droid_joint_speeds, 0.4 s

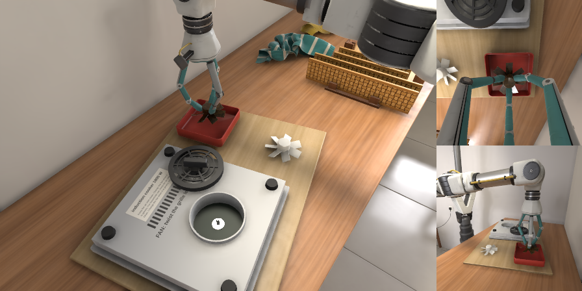R joints 98 18 -82 32 -97 96 -157, 769 -170 77, 0 0 -100, 99 -14 0, 23, tips 0 -18 198, 15 9 198, -16 9 198. Torso joints 263. Camera 290 193 553, 54 -44 -72, -67 -74 -6

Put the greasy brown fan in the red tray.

[0.00, 0.02, 0.00, 0.04, 0.00, -0.01, 0.02, 0.95, 0.000, 0.000, 0.000, 0.000, 0.000, 0.000, 0.003, 0.000, -0.002, 0.000]
